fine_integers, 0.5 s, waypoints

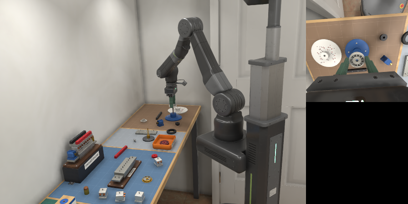R 554 -5 96, 0 0 -100, -66 75 0, 49. Camera -888 990 688, 82 -48 -31, -53 -85 -7
55395,-506,9555,11022,-29410,-10,4882

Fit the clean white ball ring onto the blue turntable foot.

55340,-491,9162,11029,-29418,10,3921
